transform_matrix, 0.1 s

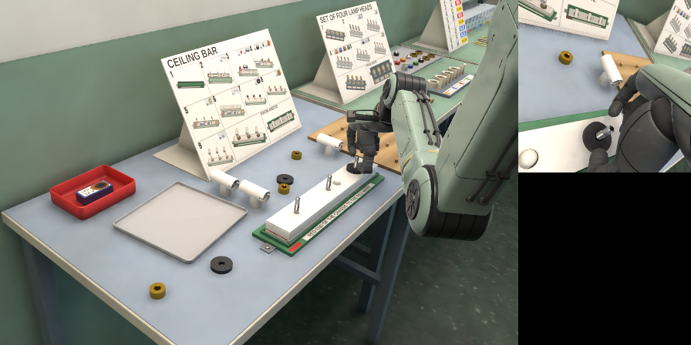R 426 -479 60, 0 0 -100, 67 -74 0, 32, tips 22 21 129, 22 92 130, 8 53 83, -13 50 74. Base. Camera 57 527 624, 47 -73 -50, -82 -57 7
matrix: 0.742 0.671 0.001 0.426 0.671 -0.742 0.003 -0.479 0.003 -0.001 -1.000 0.060; gripper: 0.032; thumb: 0.022 0.021 0.129; index: 0.022 0.092 0.130; middle: 0.008 0.053 0.083; ring: -0.013 0.050 0.074
base: 0.000 0.000 0.000

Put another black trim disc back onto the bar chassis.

matrix: 0.668 0.745 0.001 0.432 0.745 -0.668 0.003 -0.475 0.003 -0.001 -1.000 0.085; gripper: 0.030; thumb: 0.022 0.022 0.129; index: 0.022 0.090 0.130; middle: 0.008 0.053 0.088; ring: -0.013 0.049 0.078
